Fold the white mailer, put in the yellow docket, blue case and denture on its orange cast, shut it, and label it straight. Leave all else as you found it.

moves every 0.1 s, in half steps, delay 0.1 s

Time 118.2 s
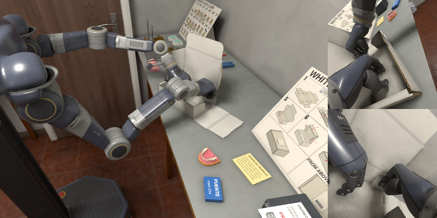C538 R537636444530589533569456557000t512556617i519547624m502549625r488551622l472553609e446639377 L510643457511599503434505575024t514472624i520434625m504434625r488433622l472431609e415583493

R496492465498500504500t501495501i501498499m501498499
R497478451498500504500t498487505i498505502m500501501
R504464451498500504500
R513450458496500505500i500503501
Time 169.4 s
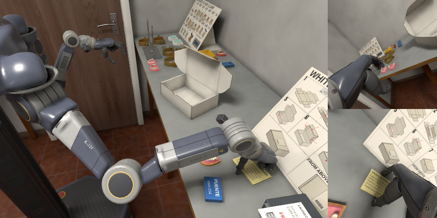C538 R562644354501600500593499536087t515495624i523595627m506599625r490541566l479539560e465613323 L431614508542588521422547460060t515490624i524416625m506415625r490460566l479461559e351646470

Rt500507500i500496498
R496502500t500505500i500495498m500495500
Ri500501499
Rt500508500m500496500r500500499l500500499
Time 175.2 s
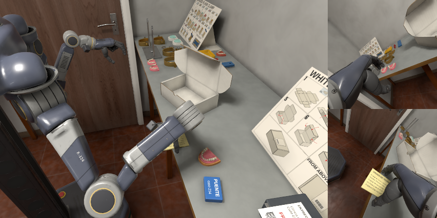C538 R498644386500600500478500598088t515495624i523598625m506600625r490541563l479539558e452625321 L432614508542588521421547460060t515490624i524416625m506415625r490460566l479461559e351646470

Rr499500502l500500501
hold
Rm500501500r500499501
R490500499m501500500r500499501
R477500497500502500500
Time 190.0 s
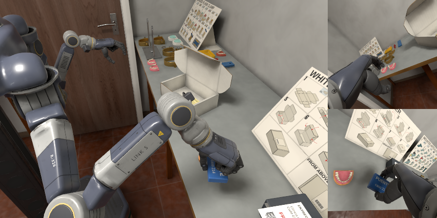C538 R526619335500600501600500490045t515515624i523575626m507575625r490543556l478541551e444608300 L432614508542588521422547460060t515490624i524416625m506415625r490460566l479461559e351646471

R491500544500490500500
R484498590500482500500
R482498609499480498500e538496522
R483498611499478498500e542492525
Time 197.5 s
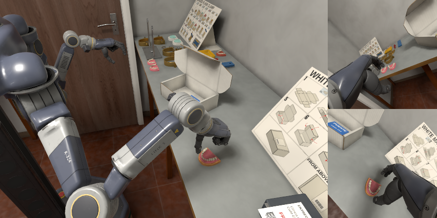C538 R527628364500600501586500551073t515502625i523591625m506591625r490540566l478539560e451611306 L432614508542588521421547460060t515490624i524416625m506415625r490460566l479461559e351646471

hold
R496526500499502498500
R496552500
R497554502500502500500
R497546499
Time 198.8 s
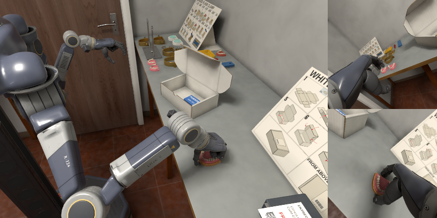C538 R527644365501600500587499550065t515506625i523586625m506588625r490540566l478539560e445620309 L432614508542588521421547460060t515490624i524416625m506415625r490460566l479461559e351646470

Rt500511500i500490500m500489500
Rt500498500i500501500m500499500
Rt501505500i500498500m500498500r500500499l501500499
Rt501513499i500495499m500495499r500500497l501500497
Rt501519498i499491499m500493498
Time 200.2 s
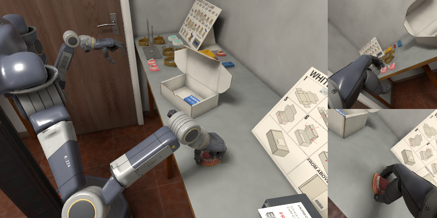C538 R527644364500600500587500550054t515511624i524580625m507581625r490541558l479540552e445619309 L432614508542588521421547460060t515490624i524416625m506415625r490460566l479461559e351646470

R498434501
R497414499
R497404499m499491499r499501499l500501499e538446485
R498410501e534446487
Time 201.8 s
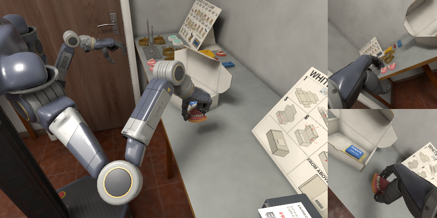C538 R516619398500600500586500552054t515510625i524580625m506580625r490542556l478542551e470603321 L432614508542588521421547460060t515490624i524416625m506415625r490460566l479461559e351646471

R467498600e546484568
R467498600502498499500e542484573
R467496600
R466496598500498500500
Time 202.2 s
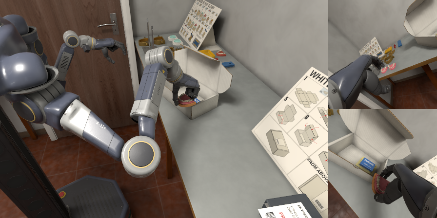C538 R509619420500600500585500553054t515510625i524580625m506580625r490542556l478542551e479600337 L432614508542588521421547460060t515490624i524416625m506415625r490460566l479461559e351646471

R466498598500496500500
R469498599e521480589
R475498597e516476588
R485498594502498499500e509478587
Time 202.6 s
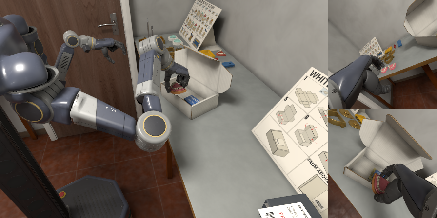C538 R503619440500600500584500555054t515510625i524580625m506580625r490542556l478542551e483597352 L432614508542588521421547460060t515490624i524416625m506415625r490460566l479461559e351646471

R513498583
R539504568
R547524547
R539546528
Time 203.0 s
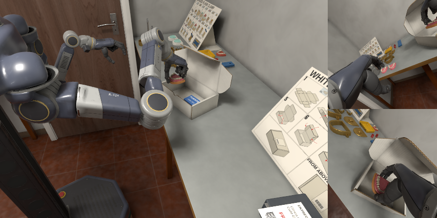C538 R505619458500600500583500555054t515510625i524580625m506580625r490542556l478542551e484593368 L431614508542588521422547460060t515490624i524416625m506415625r490460566l479461559e351646471

R522564510e493524504
R507572500
R500568496
R500558496
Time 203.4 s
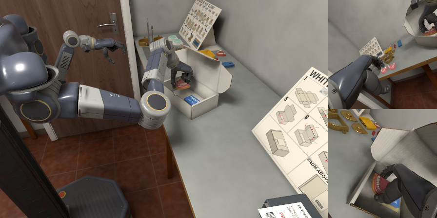C538 R511632463500600500583500555054t515510625i524580625m506580625r490542556l478542551e482598371 L432614508542588521421547460060t515490624i524416625m506415625r490460566l479461559e351646471

R501544497
R499532498
R496516498
R498504497
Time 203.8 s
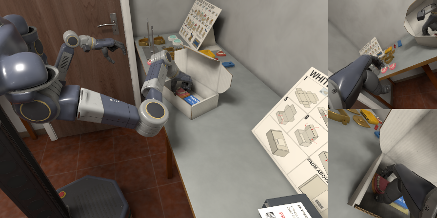C538 R511643463500600501583500555054t515510625i524580625m506580625r490542556l478542551e480604369 L432614508542588521421547460060t515490624i524416625m506415625r490460566l479461559e351646471

hold
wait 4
R501498497
hold
hold
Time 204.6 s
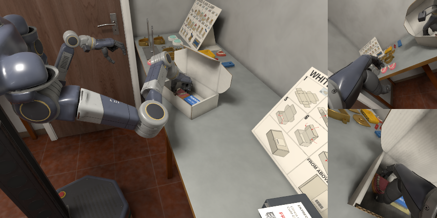C538 R511643462500600501583500555054t515510625i524580625m506580625r490542556l478542551e480604369 L432614508542588521422547460060t515490624i524416625m506415625r490460566l479461559e351646471

hold
R499500498t500509499i500495499m500495499
Rt500499500i500499500m500499500
Rt500499500i500502500m500502500
Rt500498500i500503500m500503500
Rt500498500i500504500m500505500
Rt500495500i500507500m500508500r500499502l500499501
Rt500497500m500508500r501497503l501498505
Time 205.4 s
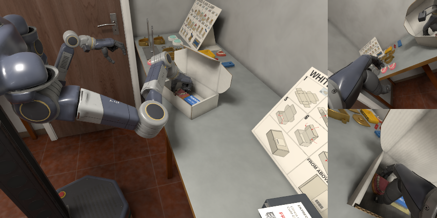C538 R511643462500600501583500555062t514506624i524584625m506584625r490542556l478542551e480604369 L431614508542588521422547460060t515490624i524416625m506415625r490460566l479461559e351646471

Rm500507500r500499506l500499503
Rt501501500r500500504l501499505
Rr500499503l500499504
R497486499r500500502
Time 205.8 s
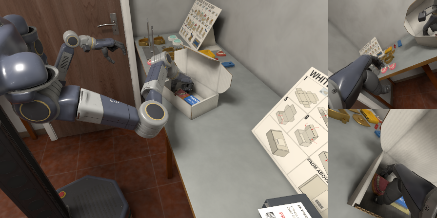C538 R511643462500600501583500555070t515504624i524588625m506591625r490540562l478540555e480604369 L432614508542588521422547460060t515490624i524416625m506415625r490460566l479461559e351646471

R497466499r500500502l500499502e508478502
R499440498m500498500r500500502
R498420497m500497500r500500502l501500501
R490412494
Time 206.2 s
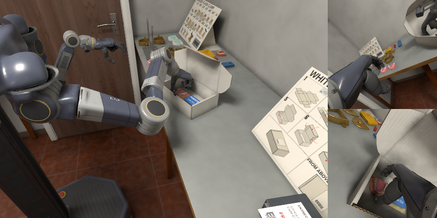C538 R511637462500600501583500555070t515505624i524588625m506592625r490540564l478539559e481600369 L432614508542588521421547460060t515490624i524416625m506415625r490460566l479461559e351646470

R478416485e513458502
R458434471
R437460458
R425480449
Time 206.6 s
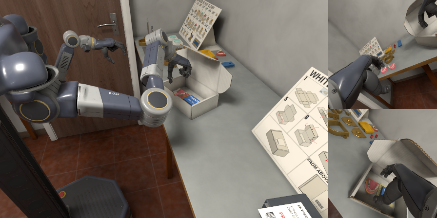C538 R504618458500600501583499555068t515505624i524588625m506589625r490540566l479539560e484593367 L432614508542588521422547460060t515490624i524416625m506415625r490460566l479461559e351646470

R421488446498500501500e500510468
R438490460e501502478
R470496480
R493500495
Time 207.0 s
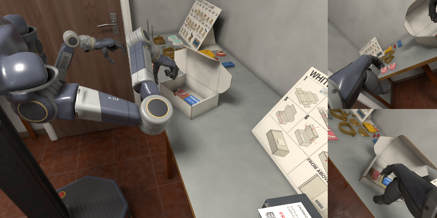C538 R491616449501600501583499555068t515505624i524588625m506589625r490540566l479539560e484594362 L431614508542588521422547460060t515490624i524416625m506415625r490460566l479461559e351646471

hold
hold
B500496499
B501484494
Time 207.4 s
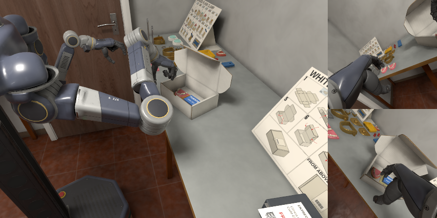C538 R490616448500600500583500555068t515505624i524588625m506589625r490540566l479539560e484594361 L432614508542588521421547460060t515490624i524416625m506415625r490460566l479461559e351646470

B501468489
B502456484
B502450482
B502450482
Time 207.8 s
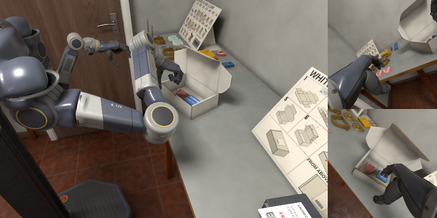C538 R498616435500600500585500553068t515505624i524588625m506589625r490540566l479539560e490595348 L441615497543588520420547462060t515490624i524416625m506415625r490460566l479461559e360646461

B501458486
B501472490
B500489496
hold
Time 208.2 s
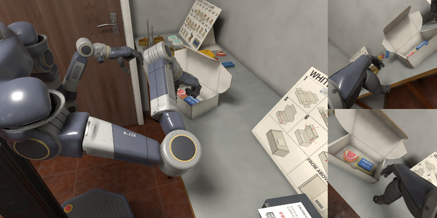C538 R511616411500600501587500549068t515505624i524588625m506589625r490540566l479539560e498594327 L458614476543588519418547466060t515490624i524416625m506415625r490460566l479461559e373646446

R493498508
hold
hold
hold
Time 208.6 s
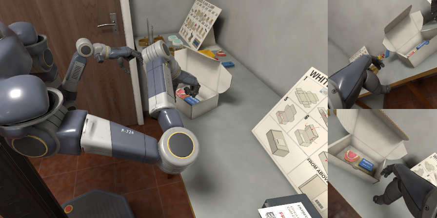C538 R510616414500600500587500549068t515505624i524588625m506589625r490540566l479539560e498594328 L456615478544588518419547466060t515490624i524416625m506415625r490460566l479461559e373646446

hold
hold
hold
R510494490521508504500t500503500i500498500m500499500 L507496500483490487500t500499500i500501500m500502500
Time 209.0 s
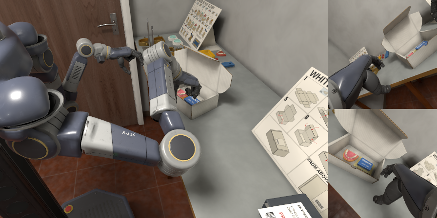C538 R510616413500600500587500549068t515505624i524588625m506589625r490540566l479539560e498594328 L457614477544588518419547466060t515490624i524416625m506415625r490460566l479461559e373646446

R525490479542516508500t500508500i500496500m500496500r500501499l500500499 L517492497465482476500t500498500i500502500m500503500
R531488473550520511500t500501500i500499500m500499500r500500501l500499500 L520490495461478472500t500494500i500503500
R529488474550520511500t500506500i500496500m500496500r500500499l500500499 L520490498460476470500t500497500i500503500m500503500
R527488478550520511500t500501500r500500501l500500501e453568446 L520492498460478470500t500493500i500504500m500504500
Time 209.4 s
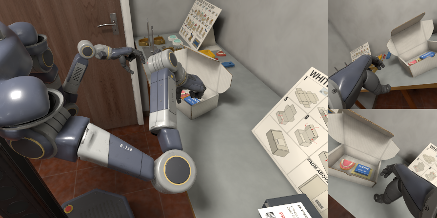C538 R515614410495595529593493537062t515509624i524586625m506587625r490540566l479539559e491608315 L461613477557582504433549444054t515487625i524418625m506418625r490460566l479461559e374648439

R528488480552520510500t500504500i500498500m500498500l500501500e446568455 L519492501460478470500t500499500i500502500m500503500
R527490478552518510500t500509499i500495500m500495499r500500499l500500499 L520492498460478470500t500495500i500503500m500503500
R527492478549518509500t499504500m500495500r500500501l501500500 L521494497461478472500t500501500i500501500m500500501
R527492478549520509500m500495500r500500501 L520494498461478472500t500496500i500502500m500502500
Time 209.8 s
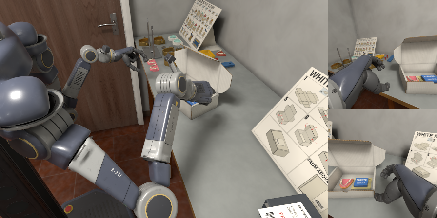C538 R522611407495577564597490520049t515517624i524581625m506582625r490540565l478539559e478623308 L466610476574566492455541420046t515483625i524422625m506422625r490460566l479461559e375649433

R526492481550520511500t500502500i500498500m500499500r500500501 L520492498460478470500t500501500i501500500m500501500
R525492483550520511500t500501500i500497500m500498500 L519492496460478470500t500495499i500502500m500503499
R530494485547520510500t500503500i500498500r500500499e440546511 L521494497460476470500t500499500i500503500m500502500
R550494494544518509500t500508499i500495500m500495500r500500497l500500498e464528514 L530496504460476470500t500496500m500502500
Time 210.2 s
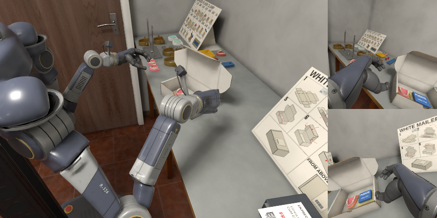C538 R527608404500552586600493504045t515518624i524577625m506579625r490540566l479539559e466634308 L471608475587548488474524407043t515481624i524423625m506423625r490460566l479461559e375650429

R570494506539514508500t500501500i500499500m500500501r499500500l499500500e496510521 L542494513462480474500t500501500i500501500m500499500
R586498522524508505500t500506500i500496500m500497500r499500500l500500499e534484520 L562496536473486481500m500501500
R593500534510504501500t500497500i500501500m500499500r500500501l500500501e563462517 L576498553485492490500
R580498547t500497500i500501500e565458525 L576498549m500501500
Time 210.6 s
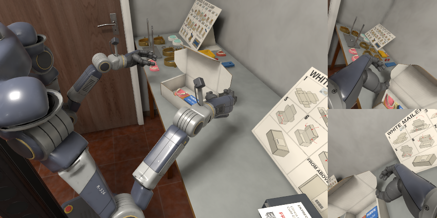C538 R542607406507527596600500493038t515522624i524574625m506576625r490540565l478539559e465636312 L481607479596528492491502400040t515480624i524425625m506425625r490460566l479461559e378649435

R559498554i500501500e555464535 L569498532499498498500
R533496557e542472541 L564496514
R512496558e528482541 L559498503
R492496555e514494540 L553498492
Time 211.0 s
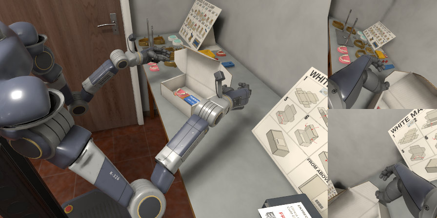C538 R557607417507526596600500493040t515519624i524575625m506575625r490540566l478539559e477628318 L498607487596526493493500400041t515481624i524425625m506426625r490460566l479461559e388644449

R479496549e505502536 L546498488
R484498528e501502522 L526498490
R492498509e501500509
Re501498502
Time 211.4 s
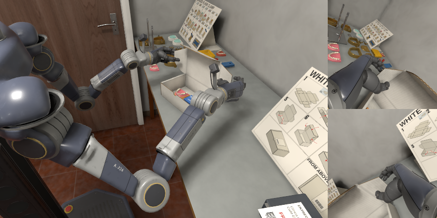C538 R554607427507526596600500492040t515519624i524574625m506575625r490540566l478539559e479628325 L508607485596526493493500400041t515481624i524425625m506426625r490460566l479461559e394641453

L497498499
Rt500504500i500496500m500496500 Lt500496500i500504500m500504500
R498500501t500505500i500495500m500495500 L499500498i500505500m500505500
R497498502i500495500m500495500 L501500497t500496500i500505500m500505500
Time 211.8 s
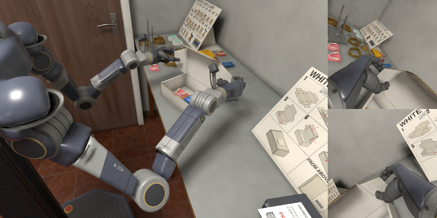C538 R554607427507526596600500492036t515521624i524572625m506573625r490540566l478539559e478628325 L508607485596526493493500400036t515479624i524427625m506428625r490460566l479461559e394641453

R497498502t500504500i500495500m500495500 L501498497t500496500i500505500m500505500
R498498504t500503500i500495500m500495500 L501498497500498500500i500505500m500505500
Rt500503500i500495500m500495500 Lt500496500i500505500m500505500
R497498499t500503500i500495500m500495500 Lt500496500i500505500m500505500
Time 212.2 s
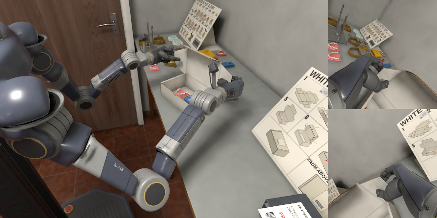C538 R554607428507526596600500492026t515525624i524566625m506567625r490540566l478539559e479628326 L508607485596526494493500400027t515475624i524433625m506433625r490460566l479461559e395641453

Rt500504500i500495500m500495500 Lt500496500i500505500m500505500
Rt500504500i500495500m500495500 Lt500496500i500505500m500505500
Rt500504500i500495500m500495500 Lt500496500i500505500m500505500
Rt500504500i500495500m500495500 Lt500496500i500505500m500505500
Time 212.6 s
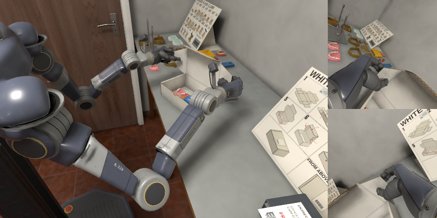C538 R554607428507526596600500492015t515529624i524560625m506561625r490540566l478539559e478628326 L508607485596526494494500400016t515470624i524439626m506440625r490460566l479461559e395641453

Rt500504500i500495500m500495500 Lt500496500i500506500m500505500
Rt500504500i500494500m500495500 Lt499496500i500506500m500501500
Rt500504500i500495500m500495500 Lt499496500i500506500
R496498500500502500500t500501500i500498500m500499500 L499498498500504500500t500495500i500503500
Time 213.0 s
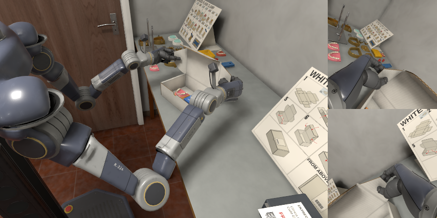C538 R554607428507526596600500492004t515534624i524554626m506554626r490540566l478539559e478628326 L508607485596526494494500400005t515465624i524446626m506444626r490460566l479461559e395641453

R486500499500508500500t501508497i499496498m500498498r500500499l500500499 L501500502500522500500t500495500i499501499m500499500e484492525
R476500498500514500500t502516494i498493496m500494496r500500497l501500497 L502500503500536500500t500497500
R473500497500520500500t502519493i498492496m499492495 L498498504500518500500t501493497i499507497m500504498
R476498498500522500500r500500497l501501497 L496498498500492500500t502485494i498510497m499508497r500500497l500500498
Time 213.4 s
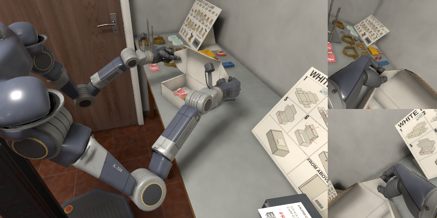C538 R552607428513526596599500487000t516537623i524551625m506553625r490540564l479539558e475631328 L509607485595526480480500402002t515463625i524448626m506443625r490460566l479461559e392640457

R476498498500524500500m499491495r500500497 L498498492502478499500t502479491i497511496m499510496
R476500498500524500500m500491496l500500498 L498498489502476499500m500506497r500500497l501500497
R475500501500522500500r500500497l500500498 L497500486500478500500i496512495m500506497r500500497
R474500503500518500500l500500498 L495500482500482500500r500500497l501499497
